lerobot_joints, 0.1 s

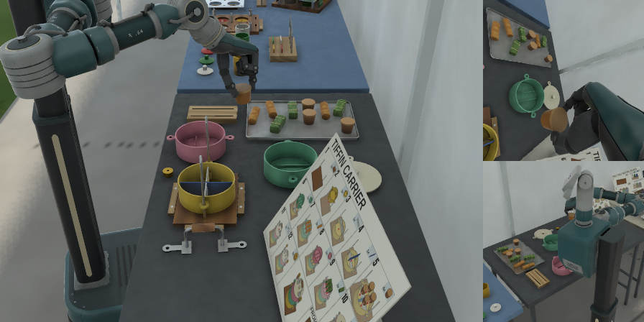R joints 94 111 -87 133 78 -58 -8, 375 -396 292, 15 -32 -94, 89 45 -1, 22, tips 15 21 124, 15 71 125, 6 45 63, -10 43 56, -22 42 51. Torso joints 773. Base. Camera 110 -1469 867, 19 79 -58, 97 -24 -1
{"j1.pos": 94.5, "j2.pos": 111.2, "j3.pos": -87.1, "j4.pos": 132.9, "j5.pos": 77.9, "j6.pos": -58.0, "j7.pos": -8.3, "grip.pos": 23, "thumb_x.pos": 15.2, "thumb_y.pos": 21.1, "thumb_z.pos": 124.3, "index_x.pos": 14.9, "index_y.pos": 70.7, "index_z.pos": 125.3, "middle_x.pos": 6.2, "middle_y.pos": 44.7, "middle_z.pos": 63.1, "ring_x.pos": -10.4, "ring_y.pos": 42.9, "ring_z.pos": 55.8, "little_x.pos": -21.9, "little_y.pos": 41.9, "little_z.pos": 51.1, "t1.pos": 773.0, "forward.pos": 0.0, "left.pos": 0.0, "turn_left.pos": 0.0}

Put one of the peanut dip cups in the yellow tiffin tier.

{"j1.pos": 94.5, "j2.pos": 121.0, "j3.pos": -88.4, "j4.pos": 132.3, "j5.pos": 85.6, "j6.pos": -55.6, "j7.pos": -22.2, "grip.pos": 7, "thumb_x.pos": 15.6, "thumb_y.pos": 33.0, "thumb_z.pos": 122.2, "index_x.pos": 16.3, "index_y.pos": 59.3, "index_z.pos": 123.1, "middle_x.pos": 6.3, "middle_y.pos": 44.2, "middle_z.pos": 63.3, "ring_x.pos": -10.2, "ring_y.pos": 42.4, "ring_z.pos": 55.9, "little_x.pos": -21.3, "little_y.pos": 41.2, "little_z.pos": 51.4, "t1.pos": 773.0, "forward.pos": -0.1, "left.pos": -0.2, "turn_left.pos": 0.0}
